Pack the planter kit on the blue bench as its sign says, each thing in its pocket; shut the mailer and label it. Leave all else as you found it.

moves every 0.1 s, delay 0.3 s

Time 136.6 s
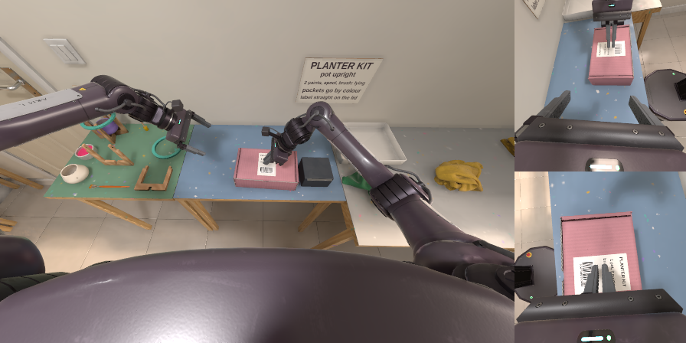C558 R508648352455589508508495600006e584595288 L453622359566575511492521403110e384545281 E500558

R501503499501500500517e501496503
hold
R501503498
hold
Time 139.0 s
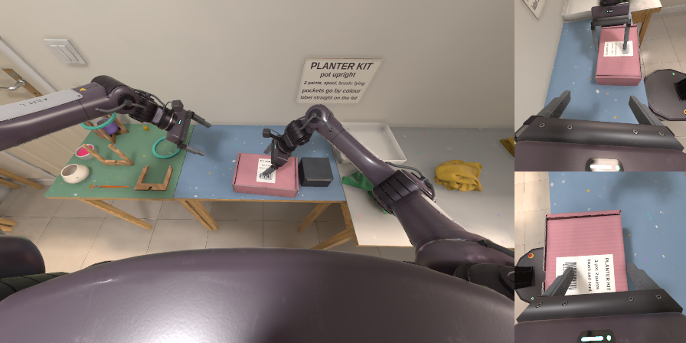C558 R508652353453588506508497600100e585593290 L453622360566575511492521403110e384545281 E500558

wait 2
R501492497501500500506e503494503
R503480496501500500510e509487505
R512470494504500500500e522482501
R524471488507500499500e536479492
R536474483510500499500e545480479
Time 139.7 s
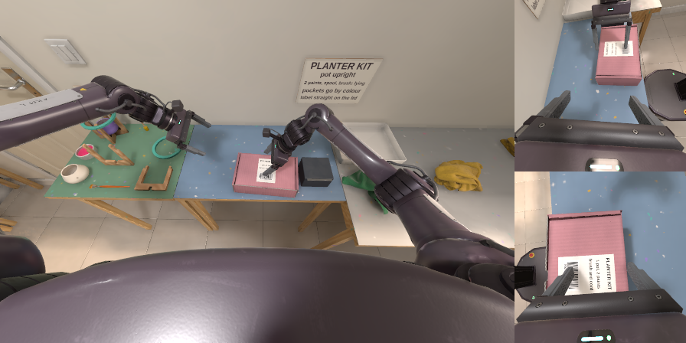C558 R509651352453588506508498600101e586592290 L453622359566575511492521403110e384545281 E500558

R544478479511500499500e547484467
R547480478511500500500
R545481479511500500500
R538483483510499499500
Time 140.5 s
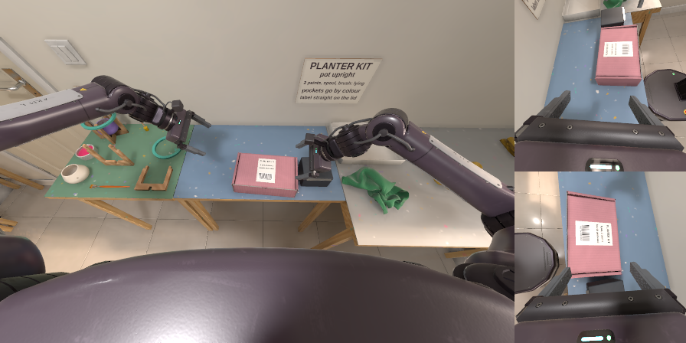C558 R538630339456584530507469595110e619576266 L453622360566575511492521403110e383545281 E500558

hold
hold
hold
hold
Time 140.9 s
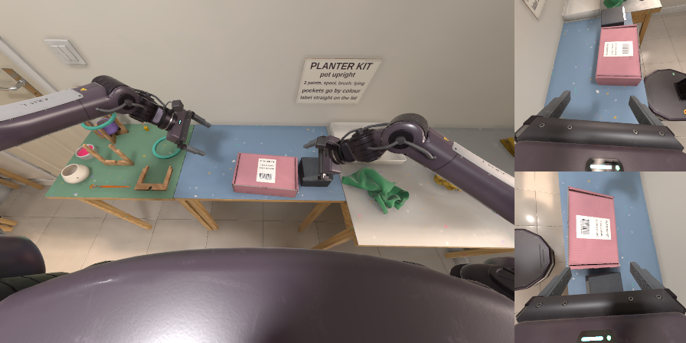C558 R543628337456583534507466594110e624571259 L453622360566575511492521403110e384545281 E500558

R489505499497500500484
R477511498494501501460
R467515499492501501500
R461518498491501501460
R459519497490501501500
R459518497490501501460
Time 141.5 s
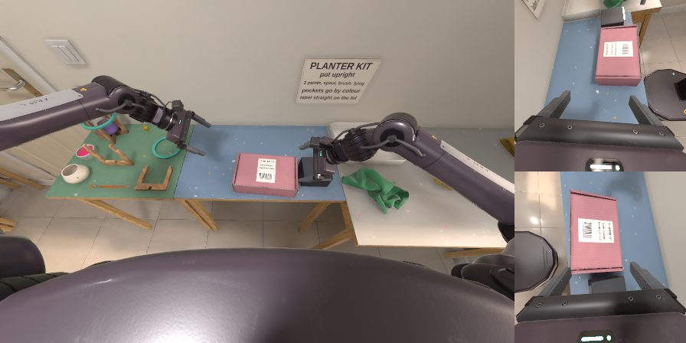C558 R538631337455584530508470595110e621574263 L453622360566575511492521403110e383545282 E500558

R460518497490501501460
R463518497491501500460
R472517498493500500460
R482515498495500501463
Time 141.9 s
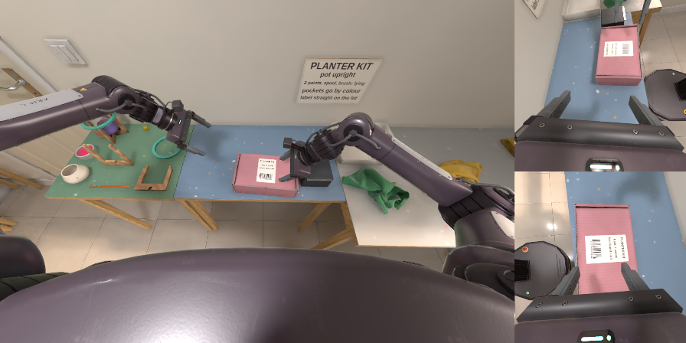C558 R520639336454587517510485598071e608584276 L453622360566575511492521403110e384545281 E500558

R492514498
R498513498
R501511499
R501508499
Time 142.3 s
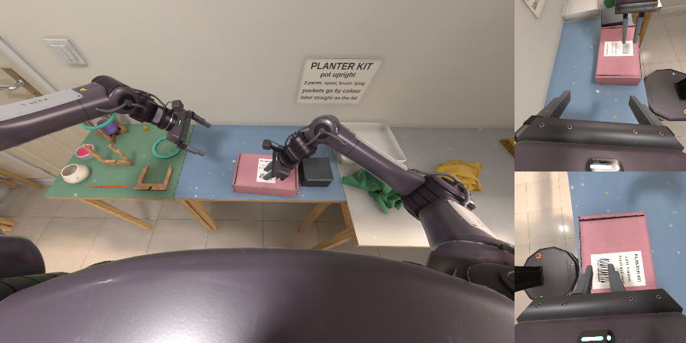C558 R508646336454588508510496599027e597589284 L453622359566575511492521403110e384545281 E500558

R501505499
R501503499
hold
hold
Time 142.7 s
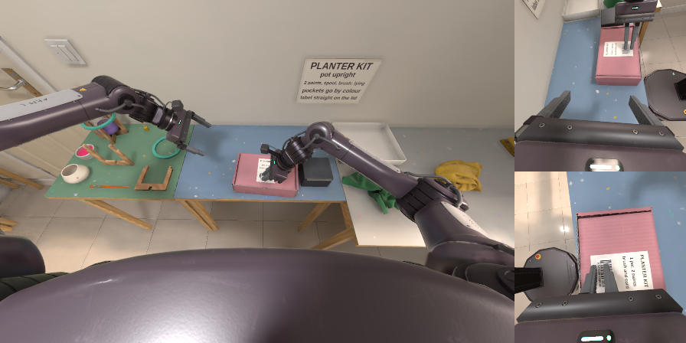C558 R506652335453588507510497599012e596591283 L453622360566575511492521403110e384545281 E500558

hold
R501499499500500500516
R501496499500500500540
R501491500
R501488499500500500540
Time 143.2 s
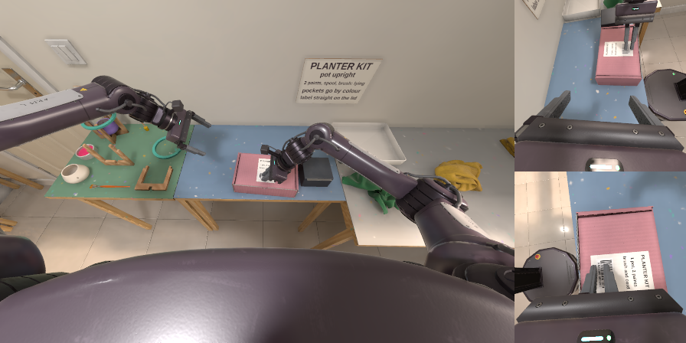C558 R507652336453588507510497599012e596591283 L453622360566575511492521403110e384545282 E500558

R501488498500500500540
R502488499500500500540
R504487499501500500540
R506487498502500500537e506492502
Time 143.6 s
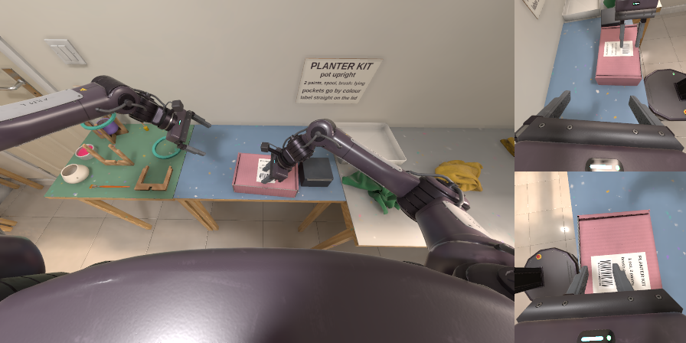C558 R507649335453588507510497599052e596590284 L453622359566575511492521403110e384545281 E500558

R513486496503500499500
R522484495505500499500
R534482493508500500500
R544481491511500500500
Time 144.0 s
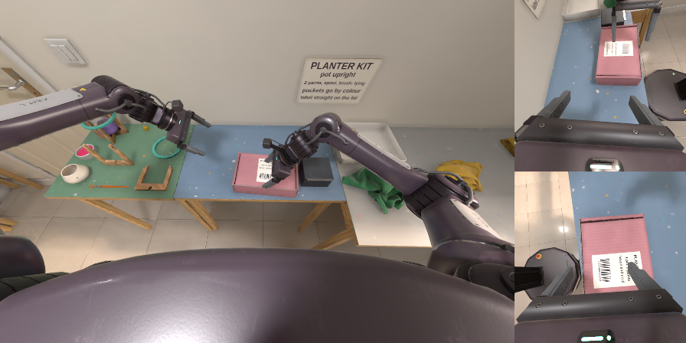C558 R509643335454588509510495599109e598588284 L453622359566575511492521403110e384545281 E500558

R548480489512500499500
R546480490511500499500
R538483492509500499500
R530487494508500499500
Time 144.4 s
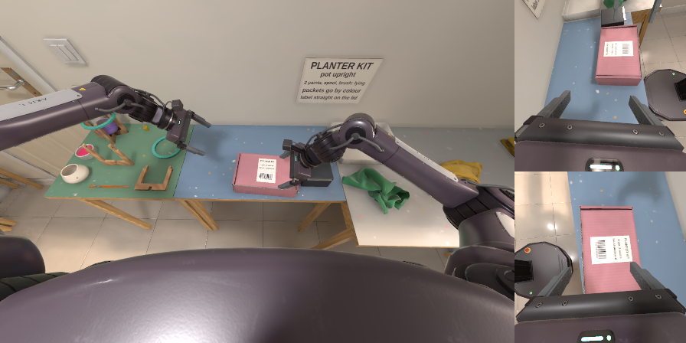C558 R522636333455587519510484598110e612582274 L453622359566575511492521403110e384545281 E500558

R520492496505500500500
R511495497503500500500
R505497498
hold
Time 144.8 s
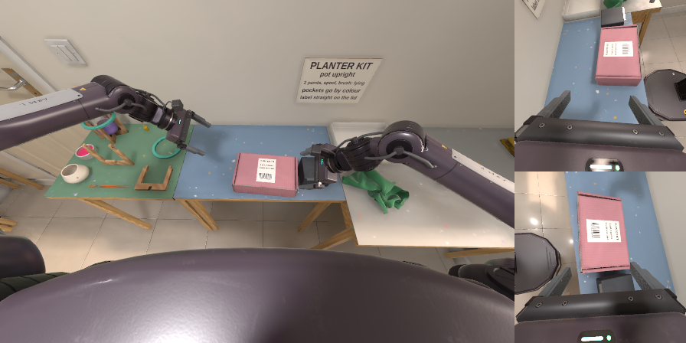C558 R539629329456584532510469595110e624571257 L453622360566575511492521403110e383545282 E500558

hold
hold
hold
hold
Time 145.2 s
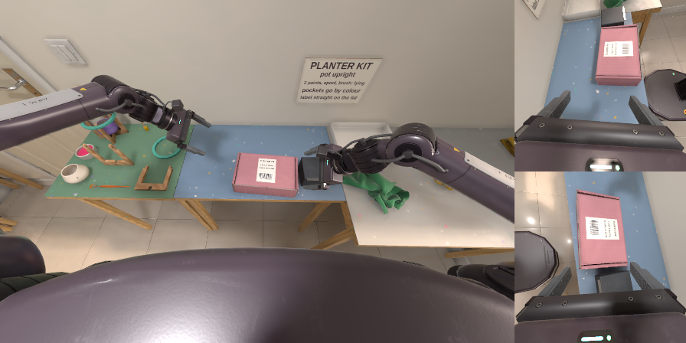C558 R542628329456583534510467594110e627567254 L453622360566575511492521403110e384545282 E500558

hold
hold
hold
hold
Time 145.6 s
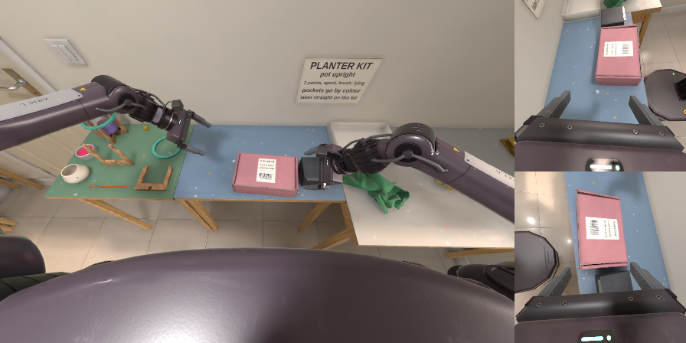C558 R542628329456583534510467594110e627567254 L453622360566575511492521403110e384545281 E500558

hold
hold
hold
hold
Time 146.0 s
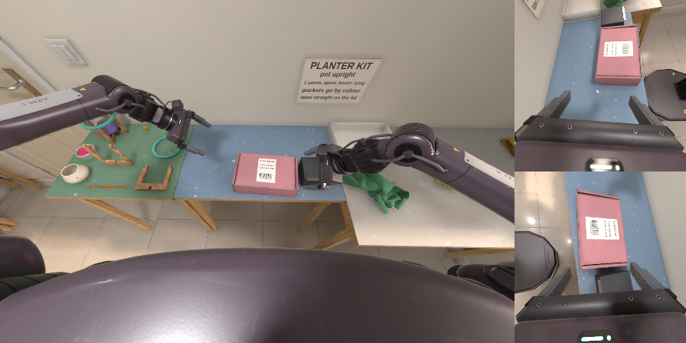C558 R542628329456583534510467594110e627567254 L453622360566575511492521403110e384545281 E500558

done
